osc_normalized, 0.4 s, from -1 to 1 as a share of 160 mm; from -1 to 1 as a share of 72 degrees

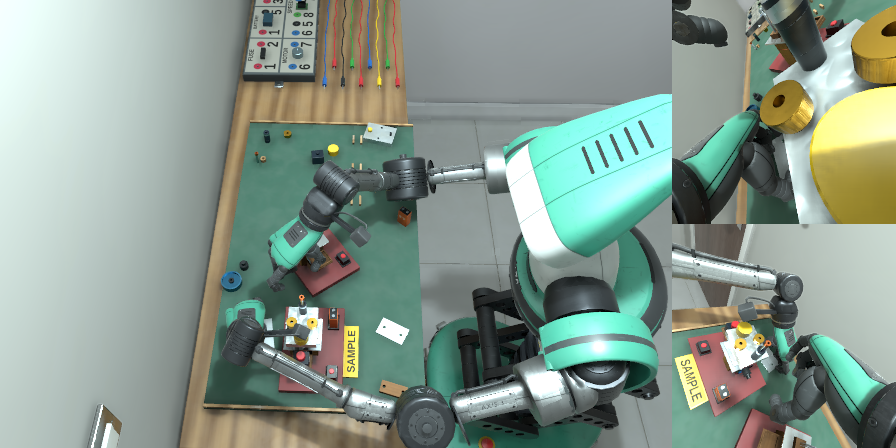R 579 35 164, -3 3 -100, 83 57 0, 39, tips 15 10 115, 15 84 116, 6 43 74, -10 40 66, -21 39 60. L 665 84 13, 1 2 -100, -16 99 2, 37, tips 15 -11 112, 15 -82 112, 6 -44 70, -10 -40 63, -21 -39 56. Base. Camera 491 592 1157, 2 -57 -82, -100 -2 0

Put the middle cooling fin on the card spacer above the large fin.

[0.000, 0.000, 0.000, 0.000, 0.000, 0.000, 0.18, 0.000, 0.000, 0.000, 0.000, 0.000, 0.000, 0.000, 0.000, 0.000, 0.000, 0.000, 0.000, 0.000, 0.000, 0.000, 0.000, 0.002, 0.079, 0.000, 0.000, 0.000, 0.54, -0.003, -0.029, -0.013, 0.000, 0.017, -0.009, 0.000, 0.000, -0.018, 0.001, 0.001, -0.016, -0.006, -0.007, -0.015, 0.000, 0.000, 0.000]
